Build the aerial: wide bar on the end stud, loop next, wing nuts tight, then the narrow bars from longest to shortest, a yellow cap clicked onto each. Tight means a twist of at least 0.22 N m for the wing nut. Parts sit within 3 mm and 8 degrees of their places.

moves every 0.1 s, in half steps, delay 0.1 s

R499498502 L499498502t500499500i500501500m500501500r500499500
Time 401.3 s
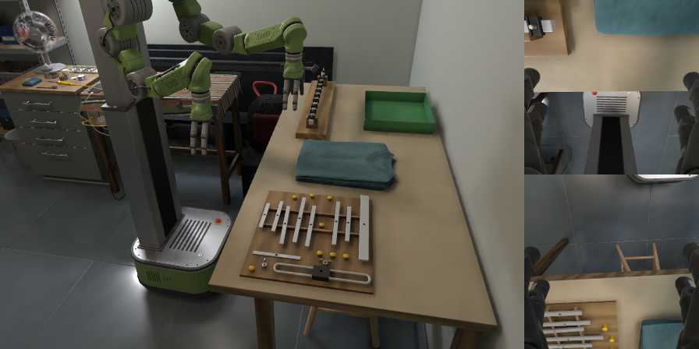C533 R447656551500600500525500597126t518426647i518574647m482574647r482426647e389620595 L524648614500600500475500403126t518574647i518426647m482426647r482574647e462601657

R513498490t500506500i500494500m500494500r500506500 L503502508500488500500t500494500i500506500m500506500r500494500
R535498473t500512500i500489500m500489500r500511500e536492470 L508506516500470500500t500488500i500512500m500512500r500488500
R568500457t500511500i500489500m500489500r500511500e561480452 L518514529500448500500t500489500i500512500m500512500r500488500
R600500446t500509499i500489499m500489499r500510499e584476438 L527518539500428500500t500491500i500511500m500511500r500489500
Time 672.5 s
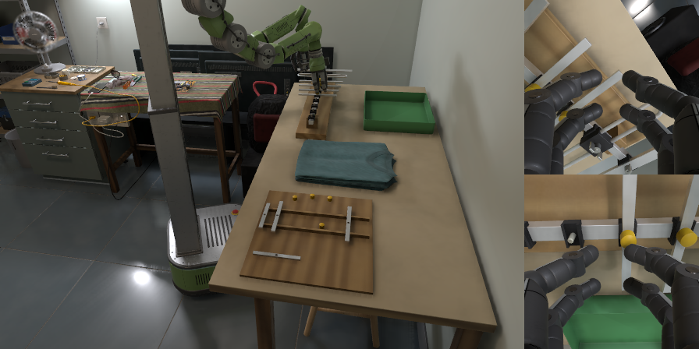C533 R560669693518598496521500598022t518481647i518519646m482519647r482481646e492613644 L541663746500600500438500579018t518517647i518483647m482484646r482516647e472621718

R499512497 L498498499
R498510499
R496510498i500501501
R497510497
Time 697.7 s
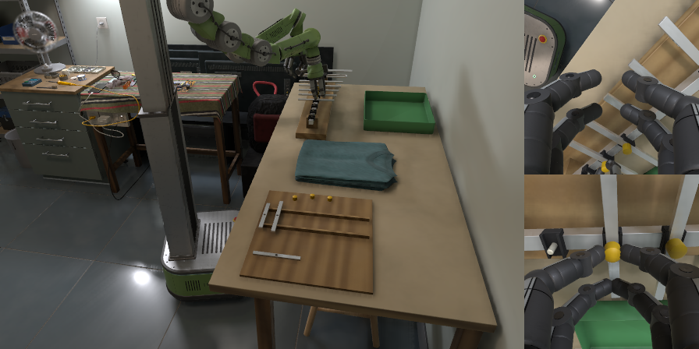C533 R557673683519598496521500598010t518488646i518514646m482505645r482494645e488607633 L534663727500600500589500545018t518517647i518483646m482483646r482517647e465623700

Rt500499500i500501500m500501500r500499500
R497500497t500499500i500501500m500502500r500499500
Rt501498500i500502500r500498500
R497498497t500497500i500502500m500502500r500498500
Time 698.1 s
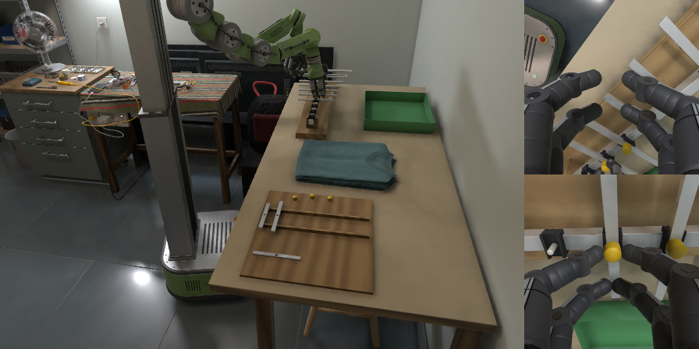C533 R557673683519598496521500598015t518486646i518517647m482507646r482493646e488607633 L534663727500600500589500545018t518517647i518483646m482483646r482517647e465623700

Rt500494500i500506499m500510500r500490500
Rt500496500i500505499m500511500r500490500
Ri500502500m500509501r500491501
Ri500499501m500505501
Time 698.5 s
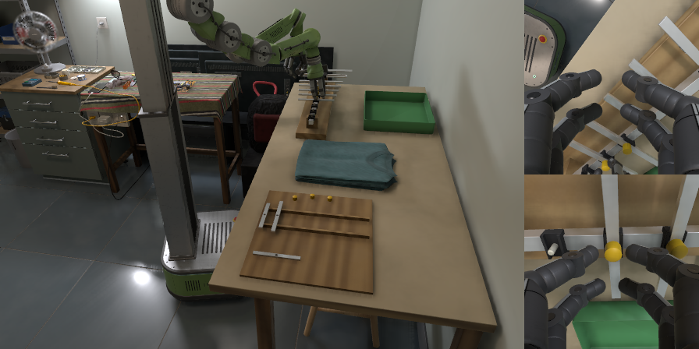C533 R557673683519598496521500598025t518481646i518521646m482516646r482484646e488607633 L534663727500600500589500545018t518517647i518483646m482483646r482517647e465623700

R496496498
R496492498
R497484497i500499500r500499500
R499474497
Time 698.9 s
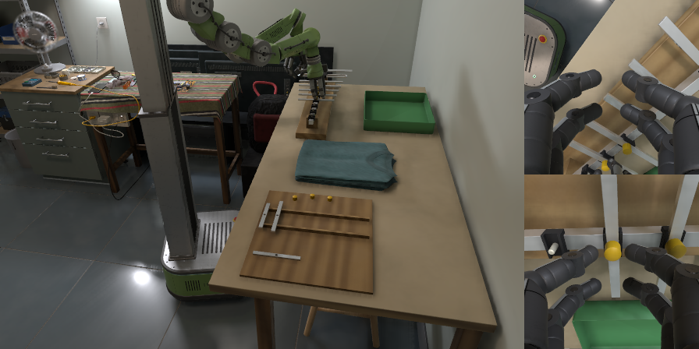C533 R557673683519598496521500598023t518481646i518520647m482519647r482481647e488607633 L534663727500600500589500545018t518517647i518483646m482483646r482517647e465623700

R498474490
R496486474
R495500470
R499504482
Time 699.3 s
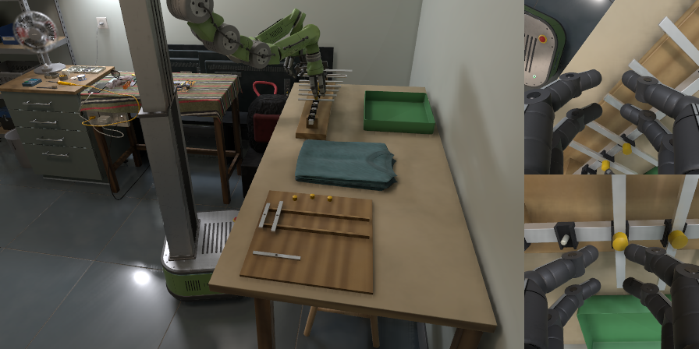C533 R557669680519598496521500598023t518481646i518520647m482519647r482481647e487608632 L534663727500600500589500545018t518517647i518483646m482483646r482517647e465623700

R499508493
R497510497
R496512498
R496514498
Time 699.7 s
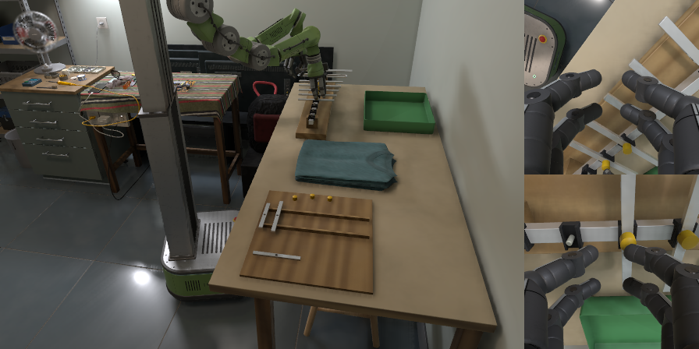C533 R557670679519598496521500598022t518481646i518519646m482519647r482481647e487610631 L534663727500600500589500545018t518517647i518483646m482483646r482517647e465623700

R497514497
hold
Ri500503502
hold
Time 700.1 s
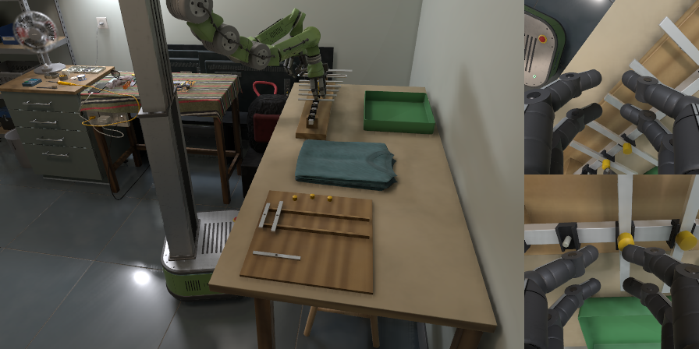C533 R557671680519598497521499598021t518481646i518518645m482519647r482481647e487609631 L534662727500600500589500545018t518517647i518483646m482483646r482517647e465623700

hold
R495492481i500504503
R494478463498498499500 L500498494
R494474426498496499500 L501498472501502498500
R491482390498494499500i500499499 L504498443
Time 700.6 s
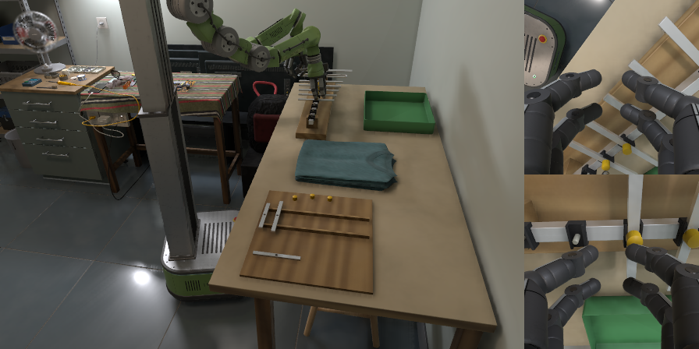C533 R557669677519598497521499598024t518481646i518521648m482519647r482481647e486611628 L534663727500600500589500545018t518517647i518483646m482483646r482517647e465623700

R491490366498494499500i500498499 L507496410500504500500
R492492362498494499500 L509496385500504500500
R492492362497494501500 L512498373500504500500
R494492363499494502500e485516463 L513500371500504500500e502490464
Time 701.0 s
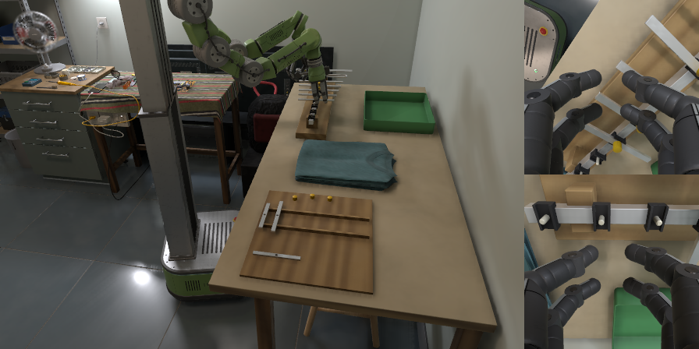C533 R556666652520598497516499599023t518481646i518520647m482519647r482481647e479621614 L536662711500600500591499542018t518517647i518483646m482483646r482517647e464624694

R493492365499496502500 L514500374498506499500
R493492365498496499500 L514500372
R490494364498494499500 L514498372498504499500
R492490362498494499500 L513496369498504499500
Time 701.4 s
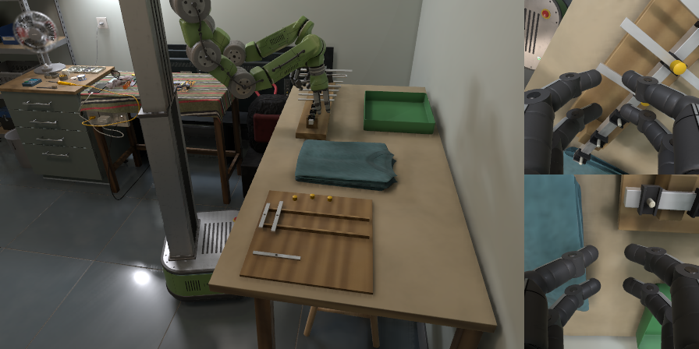C533 R554665625519598498513499599023t518481646i518520647m482519647r482481647e473626601 L539663684500600501592499540018t518517647i518483646m482483646r482517647e465623687

R492492362497494501500 L513498369498506499500
R493492365497494501500 L513498371498506499500
R494492370 L514498372498506499500
R493492376498496499500 L514498374498504499500
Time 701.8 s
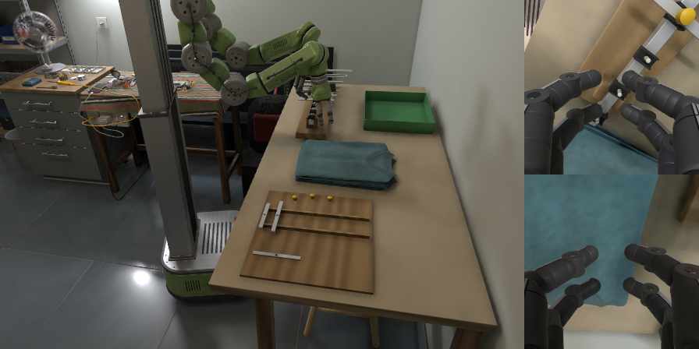C533 R553664601519598499508500600023t518481646i518520647m482519647r482481647e468627592 L542663661500600501593499537018t518517647i518483646m482483646r482517647e471622677

R494492400498496499500 L515498376498504499500
R494494430498496499500 L512496384498504499500
R495496465 L510496409
L506496438496502498500
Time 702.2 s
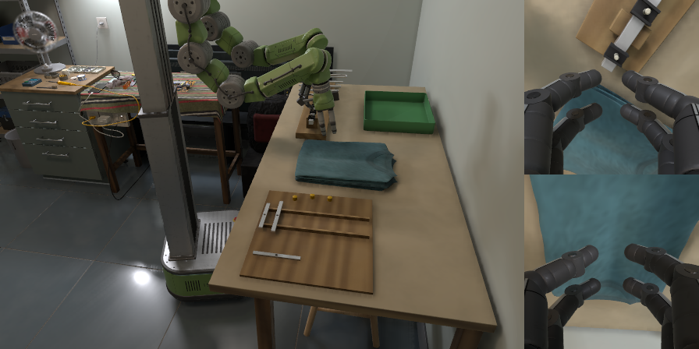C533 R552662576520598500505499600023t518481646i518520647m482519647r482481647e468627586 L545663631500600501594500533018t518517647i518483646m482483646r482517647e478617665

L502498468
hold
hold
hold
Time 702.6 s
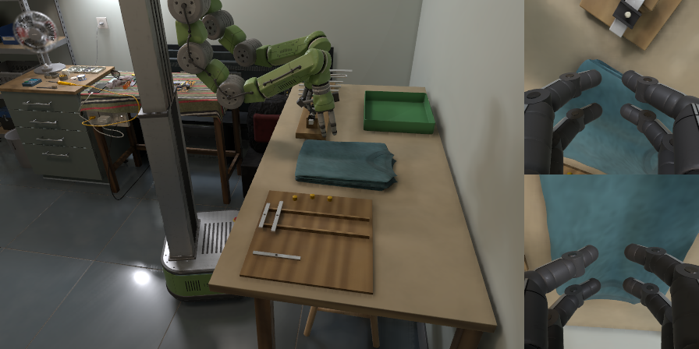C533 R552662575520598499505500600023t518481646i518520647m482519647r482481647e468627586 L546663622500600500595500532018t518517647i518483646m482483646r482517647e480615661

hold
hold
R499498502
R500498504 L498498504
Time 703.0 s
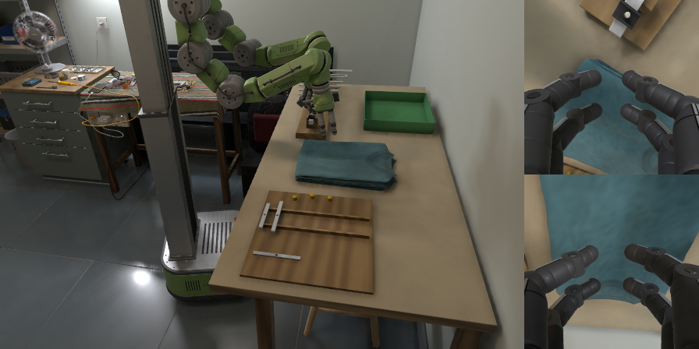C533 R552662575520598499505500600023t518481646i518520647m482519647r482481647e468627586 L546662622500600500595500532018t518517647i518483646m482483646r482517647e480615661

hold
hold
hold
hold
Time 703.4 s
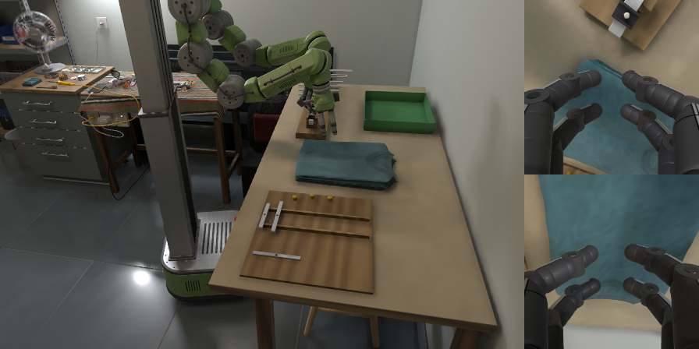C533 R552662575520598499505500600023t518481646i518520647m482519647r482481647e468627586 L546662623500600500595500532018t518517647i518483646m482483646r482517647e480615661

B500497497
B500491487
B500481473
B500470459
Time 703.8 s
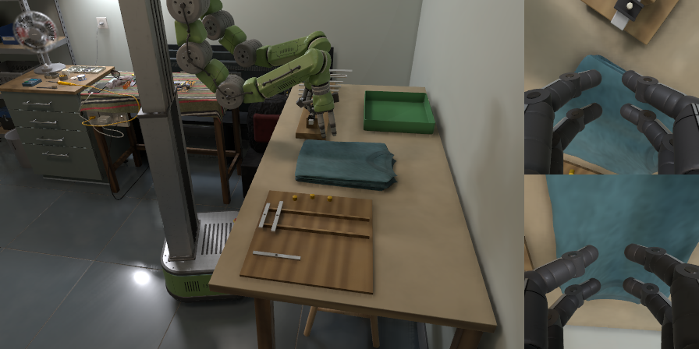C533 R551662571520598498507501600023t518481646i518520647m482519647r482481647e467627583 L546662618500600499595500530018t518517647i518483646m482483646r482517647e481615659

R498502490502500501500 B499460447
B498453437
B498448429
B497444424
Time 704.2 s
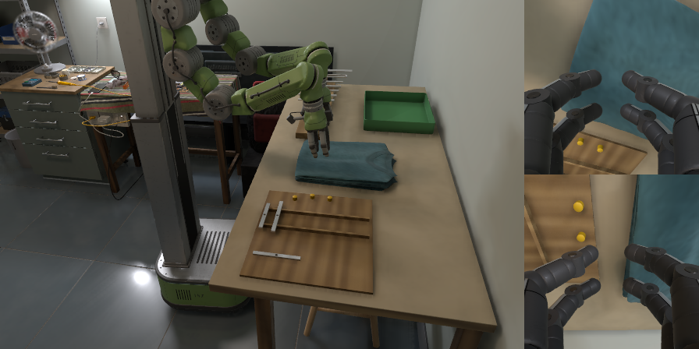C533 R539663533518598495523500597023t518481646i518520647m482519647r482481647e459627562 L541663580500600499599500515018t518517647i518483646m482483646r482517647e483615634

B497443422
B497444423
B497447426
B497451433
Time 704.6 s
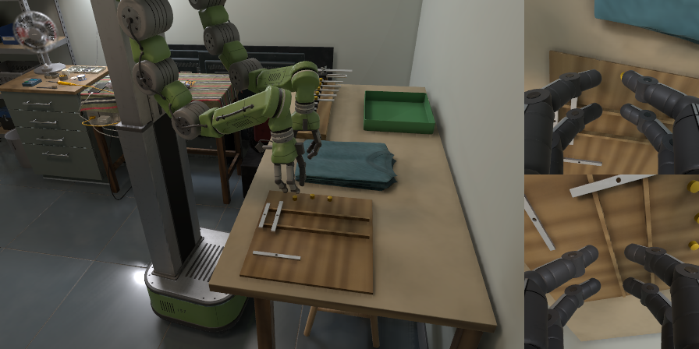C533 R511662485517598492544500590023t518481646i518520647m482519647r482481647e441627531 L524663531500600500600500492018t518517647i518483646m482483646r482517647e480615597

B498458442
R500496506 L501498509500500500500 B499466453
L502498510 B500476466
B500486480
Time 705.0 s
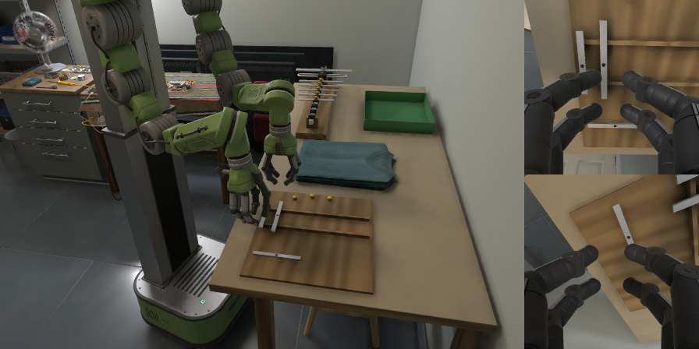C533 R485663455516598489557500582023t518481646i518520647m482519647r482481647e422627511 L506663499501600500597500477018t518517647i518483646m482483646r482517647e472615569

hold
hold
hold
hold
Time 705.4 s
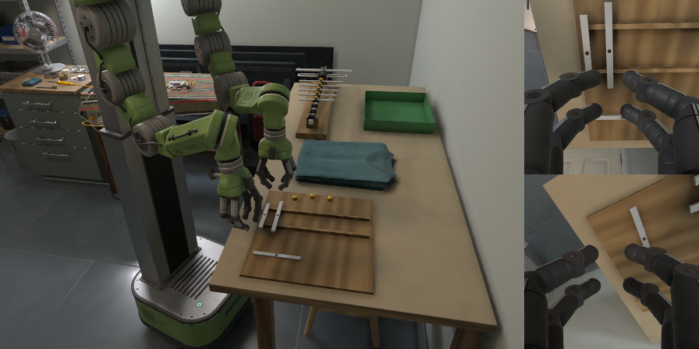C533 R482662452516598489559500581023t518481646i518520647m482519647r482481647e418627507 L503663495500600500597500475018t518517647i518483646m482483646r482517647e470615564

hold
hold
hold
hold
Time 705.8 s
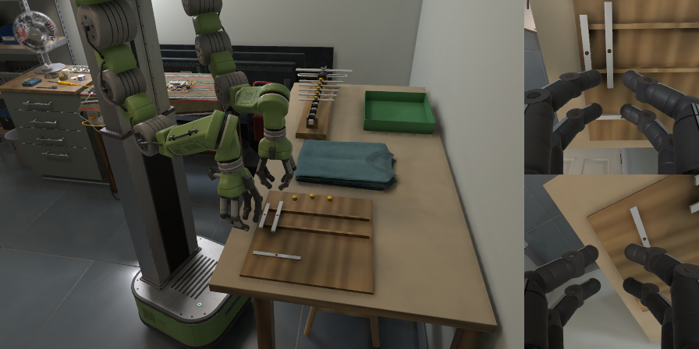C533 R482662452515598489559500581023t518481646i518520647m482519647r482481647e418627507 L503663495500600500597500475018t518517647i518483646m482483646r482517647e470615563

hold
L498526499
L494556489500498500500
L491592479500494500500
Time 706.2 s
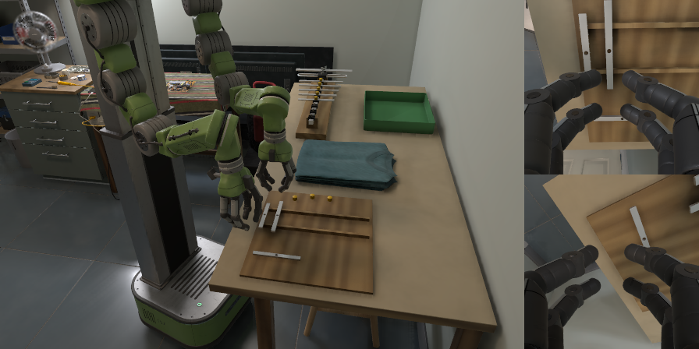C533 R482662452515598489559500581023t518481646i518520647m482519647r482481647e418627507 L503664495500600500597500475018t518517647i518483646m482483646r482517647e470615563

L490608472498494499500
L490612478498494499500
L493596486
L495570496
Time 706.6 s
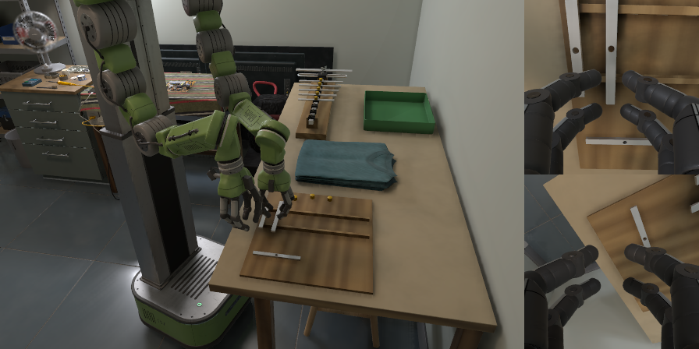C533 R482662452515598489559500581023t518481646i518520647m482519647r482481647e418627507 L502688489500600501598500479018t518517647i518483646m482483646r482517647e470615559

L497544501
L498522504
hold
hold
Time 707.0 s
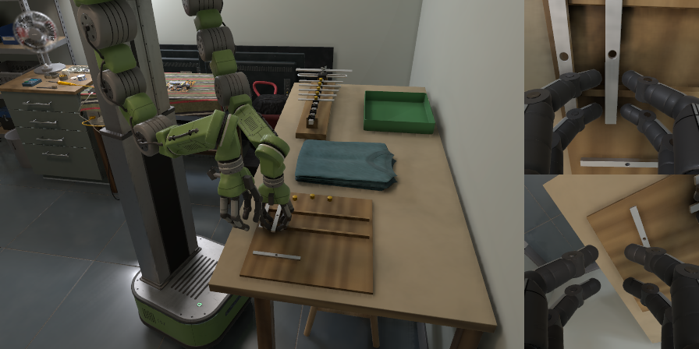C533 R482662452515598489559500581023t518481646i518520647m482519647r482481647e418627507 L501696489500600501598500479018t518517647i518483646m482483646r482517647e470614557

hold
R481498488 Lt500497500i500502500m500503500r500497500
R460498472500498500500 Lt500495500i500504500m500505500r500495500
R434498455500496500500 Lt500495500r500495500
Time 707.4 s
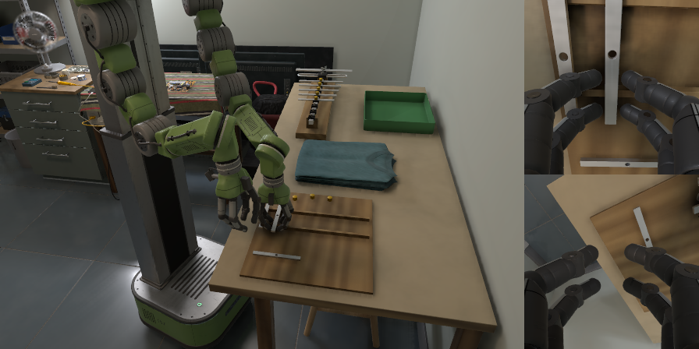C533 R481662451515598489559500581023t518481646i518520647m482519647r482481647e417627507 L501696489500600500598500479017t518516647i518483646m482484646r482517647e470614557

R416500441500496500500 Lt500495500i500504500m500505500r500495500
R405500432500496500500 Lt500495500i500504500m500505500r500495500
R405498432500496500500 Lt500497499i500503499m500504498r500496498
R406498435499496502500 Lt500493496i500511495m500511494r500488494
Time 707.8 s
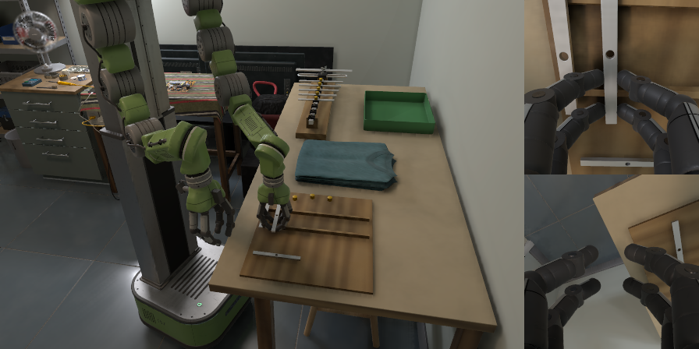C533 R463662437517598490556499583023t518481646i518520647m482519647r482481647e412627505 L501696489500600500598500479009t518511647i518486647m482487647r482513648e470614557

R413498438499496502500 L501494503t500488494i500518492m500518491r500482491
R431498452499496502500 L501474503t500487494i500520491m500520491r500480491
R451498467 L505452509499496502500i500519491r500481491
R474498485 L526440530500480500500
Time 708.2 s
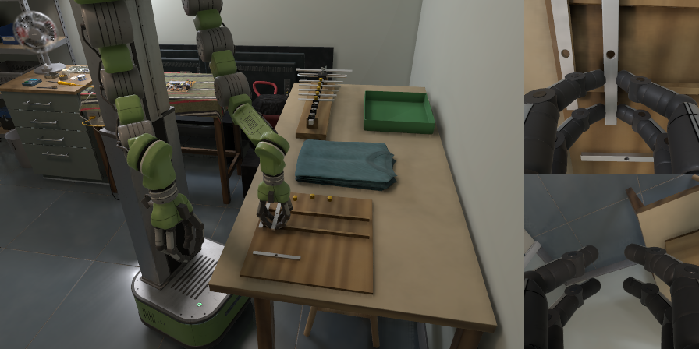C533 R447663425517598491554499584023t518481646i518520647m482519647r482481647e408625500 L501693489500600500598500479007t518510646i518488646m482489646r482511646e470614558

R490496498497500501500 L552438556500460500500
R500496504 L572444576500448500500i500518492
L580450583502442501500
L582452584502438501500
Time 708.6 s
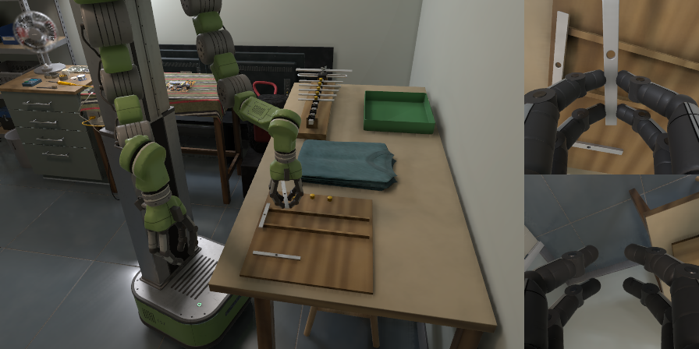C533 R444662424516598490554500584023t518481646i518520647m482519647r482481647e407625499 L512681500500600499600500507007t518510646i518488646m482489646r482511646e472619566

L583452582502438501500
L583452582502438501500
L583452582502438501500
L580454583502440501500
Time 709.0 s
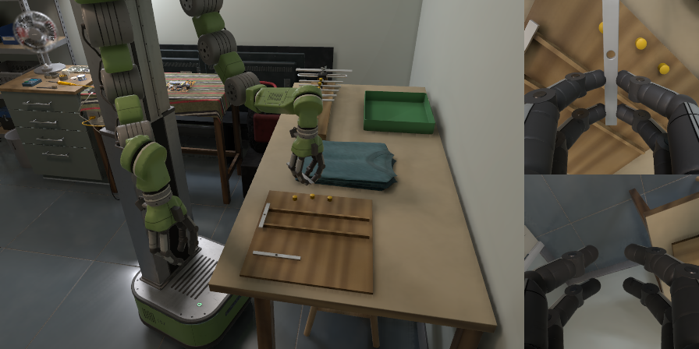C533 R445662424516598490554500584023t518481646i518520647m482519647r482481647e407625499 L529671516500600499587500549007t518510646i518488646m482489646r482511646e478620574

L575456579503444499500
L560464564503456499500
L542474544502470501500
L523486523502484501500
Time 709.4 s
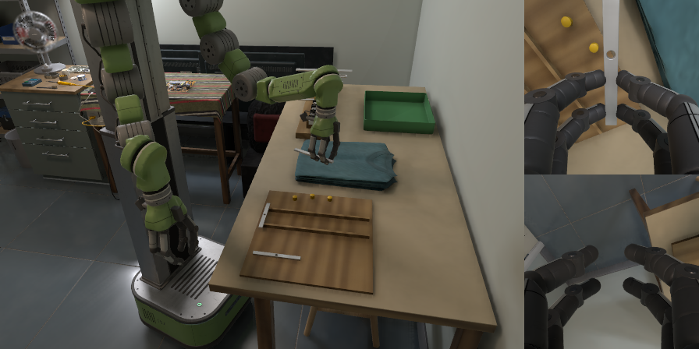C533 R445662424516598490554500584023t518481646i518520647m482519647r482481647e407625499 L543663530500600499565500576007t518510646i518488646m482489646r482511646e485618579

hold
hold
L497498503
hold
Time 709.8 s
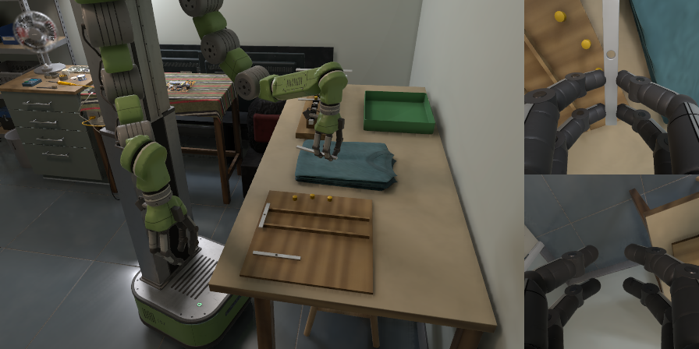C533 R445662424516598490554500584023t518481646i518520647m482519647r482481647e407625499 L545662532500600500561500579007t518510646i518488646m482489646r482511646e487617579

hold
hold
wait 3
B499503503
B497511511
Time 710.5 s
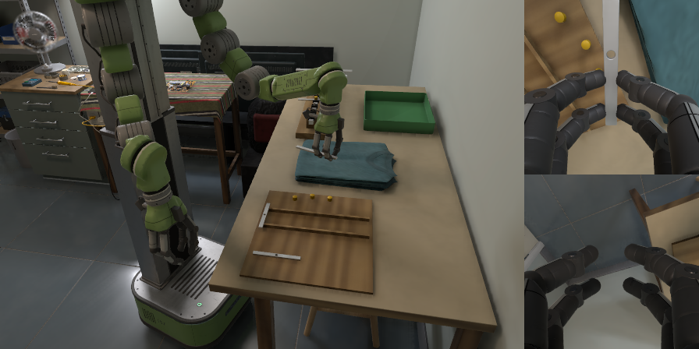C533 R445662424516598490554500584023t518481646i518520647m482519647r482481647e407625499 L545662532500600500561500579007t518510646i518488646m482489646r482511646e486617579

R500496506 B494523523
B491536535
B488547546
B485555555
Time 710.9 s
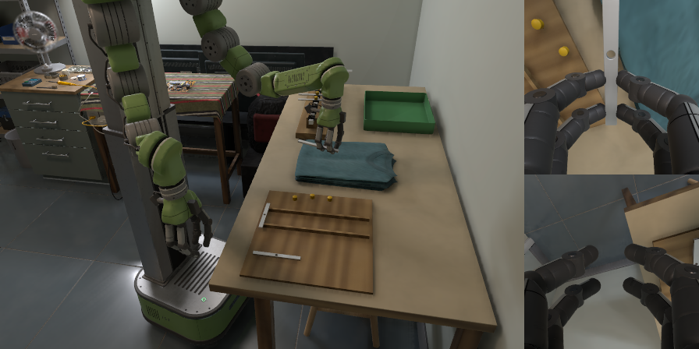C533 R452663431517598491550499587023t518481646i518520647m482519647r482481647e414625508 L548662543500600501558499581007t518510646i518488646m482489646r482511646e489617592

B483560561
B482564564
B482564564
B482562563
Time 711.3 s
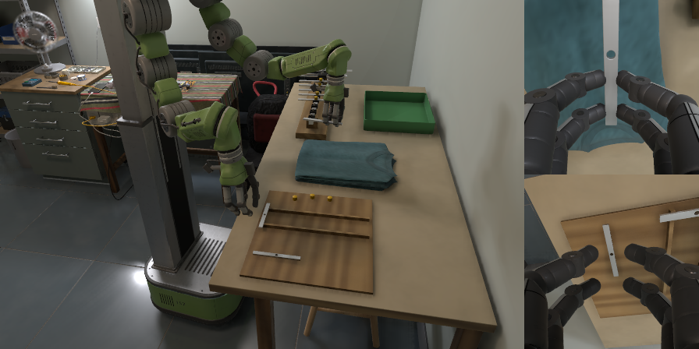C533 R486662471518598493533500594023t518481646i518520647m482519647r482481647e432625535 L559663599500600500542500591007t518510646i518488646m482489646r482511646e491617631

B484558559
B486551551
B489542541
B492531530
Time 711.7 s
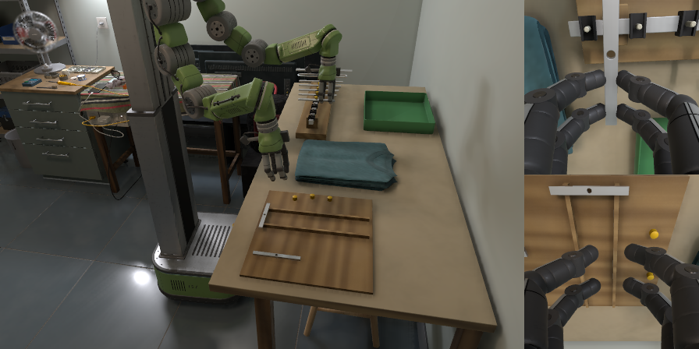C533 R508662511519598496517500599023t518481646i518520647m482519647r482481647e444625564 L559662649500600500526500596007t518510646i518488646m482489646r482511646e487617669

B496518518
L498498488
hold
hold
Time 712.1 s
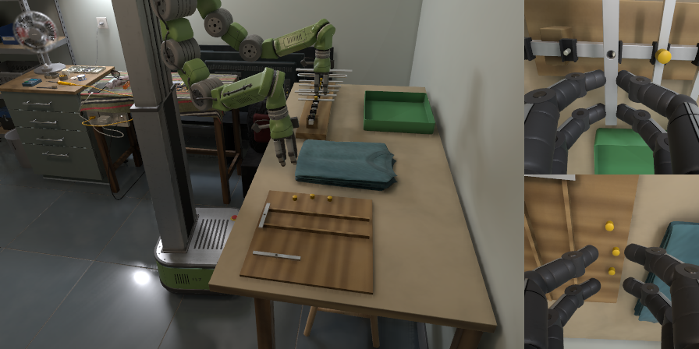C533 R514662526519598497511501599023t518481646i518520647m482519647r482481647e448625575 L557662667500600500520500598007t518510646i518488646m482489646r482511646e484617682

hold
hold
hold
R506522507
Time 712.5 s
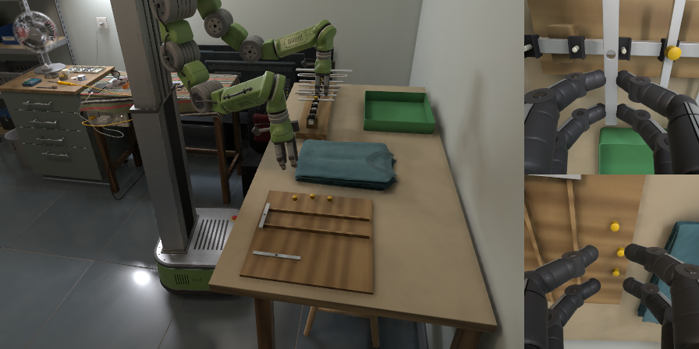C533 R514663524519598498511500599023t518481646i518520647m482519647r482481647e448625575 L557662665500600501520499598007t518510646i518488646m482489646r482511646e484617682

R517556501
R531592498 Lt500487494m500518492r500482492
R536612498
R530612500
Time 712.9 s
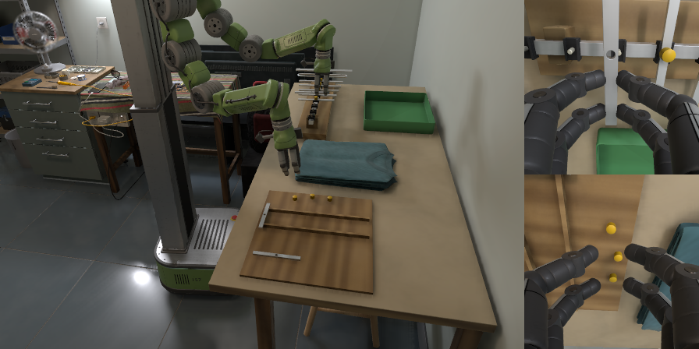C533 R518673525518598498511500599023t518481646i518520647m482519647r482481647e449627575 L557662666500600500520500598007t518510646i518488646m482489646r482511646e484617682

R521598502
R509568504
R500544504
R498520504
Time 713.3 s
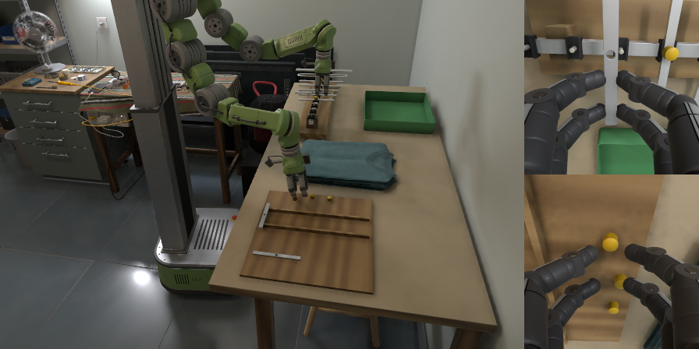C533 R523693525518598499511499599023t518481646i518520647m482519647r482481647e451629574 L557662665500600500520500598007t518510646i518488646m482489646r482511646e484617682

hold
hold
hold
hold
R497500501
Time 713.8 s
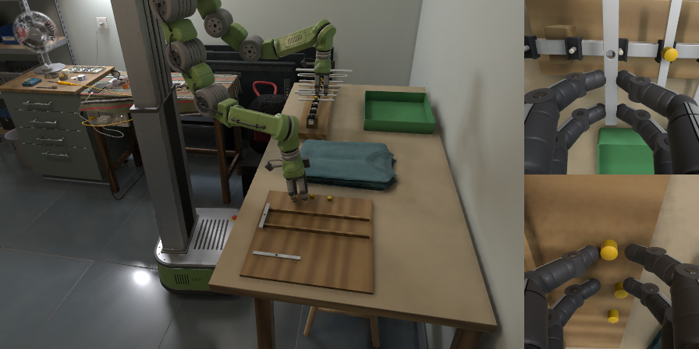C533 R523696525519598498511500599023t518481646i518520647m482519647r482481647e451629575 L557662666500600500520500598007t518510646i518488646m482489646r482511646e484617682

hold
R497500501
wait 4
R498500499i500499499
hold
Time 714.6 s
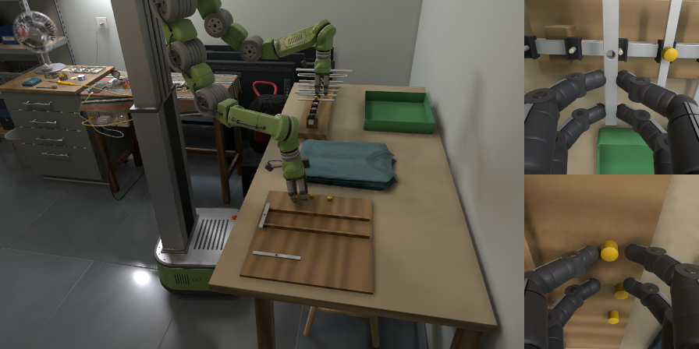C533 R523696525519598498511500599023t518481646i518520647m482519647r482481647e451629575 L557662666500600500520500598007t518510646i518488646m482489646r482511646e484617682

hold
hold
Rt500502500i500498500m500497500r500503500 L503516503
Rt500504500i500496500m500495500r500505500 L507534505t500488494i500517492m500517492r500484493
Rm500495500r500505500 L508540506
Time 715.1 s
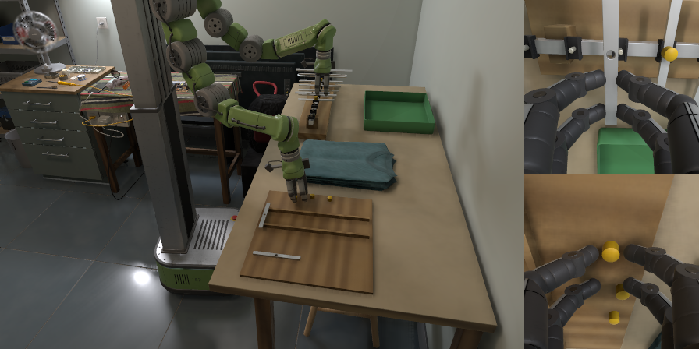C533 R523697524519598498511500599021t518481646i518519646m482519647r482481647e451629575 L557664666500600500521500598007t518510646i518488646m482489646r482511646e484617682

Rt500504501i500496501m500495500r500505500 L507534505m500516493
Rt500504501i500496501m500495500r500505500 L503518503t500489495i500516493r500485494
Rt500505500i500496500m500495500r500505500
Rt500500499i500500499m500495500r500505500
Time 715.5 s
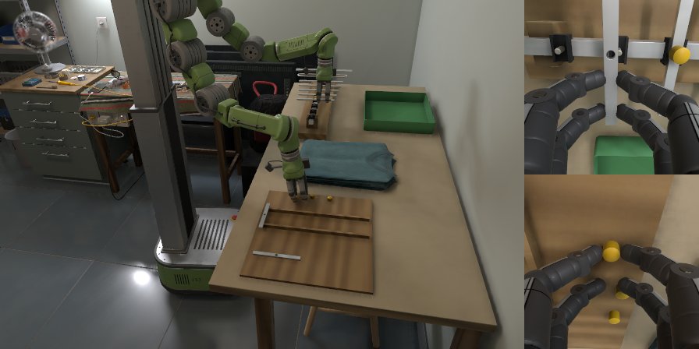C533 R523696524519598498511500599014t518485647i518515647m482513647r482487647e451629574 L559671666499600500520500598007t518510646i518488646m482489646r482511646e484618682

R498496504t500499499m500495500r500505500 L497496501
R498472504m500495500r500505500
R502446512t500503499i500497499m500498499r500502499
R509440551t500508498i500491497m500492496r500507496
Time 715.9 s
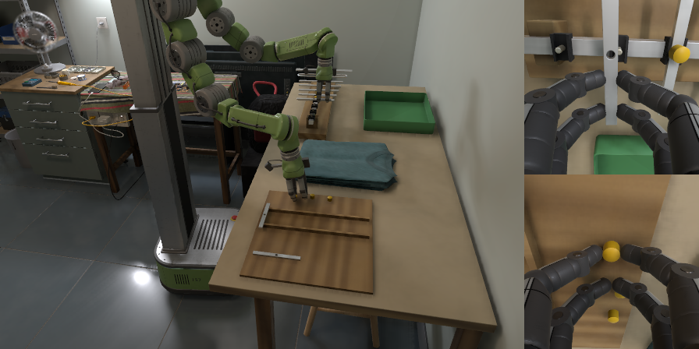C533 R523695525519598498511500599015t518485647i518516646m482507647r482492647e451629575 L559670666500600500520500598007t518510646i518488646m482489646r482511646e484618682

R518448596500502500500t500512496i500485495m500487493r500513493
R522456624t500512495i500483493m500485492r500515492
R526460630500504500500i500482493
R527464633
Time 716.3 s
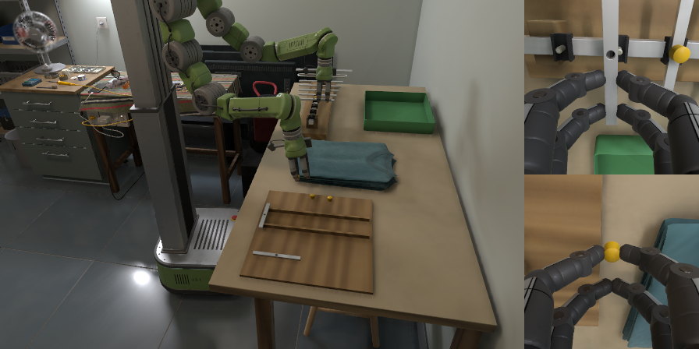C533 R526685537519598497512500599011t518487646i518514646m482505646r482494646e448630582 L559670666500600500520500598007t518510646i518488646m482489646r482511646e484618682

R527466633502504501500
R525466632502504501500
R525464632
R525464632502502501500
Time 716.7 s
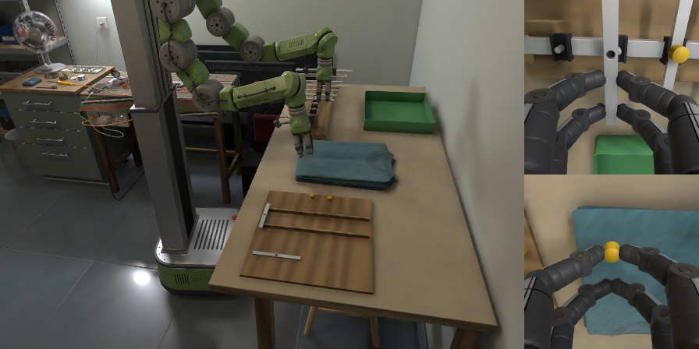C533 R532676567519598496515501599010t518487646i518514646m482505645r482494645e447631589 L559670666500600500520500598007t518510646i518488646m482489646r482511646e484618682

R525464632502504501500
R525464632
R525464632503504499500
R525464627
